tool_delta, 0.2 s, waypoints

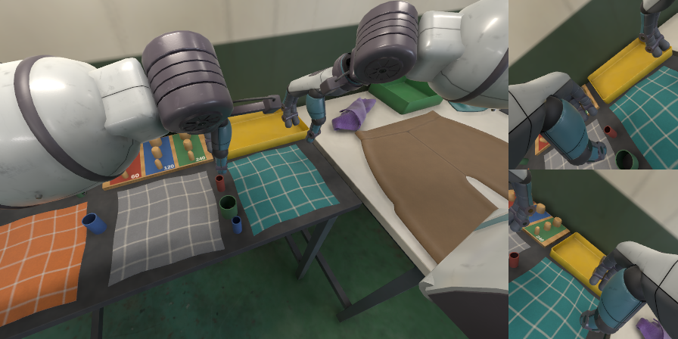R 116 349 445, 0 100 -1, -52 0 85, 52, tips 21 22 154, 30 94 154, 6 94 154. L -77 348 348, 1 100 -1, 24 -1 -97, 52, tips 21 -22 153, 30 -94 155, 6 -94 154. Head -32 49. Camera 530, 0 75 66, 100 0 0

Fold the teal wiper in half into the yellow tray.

R483492530500500500500t500500500i500500500m500499500 L532491532501501504501t500500500i500501500m500500500
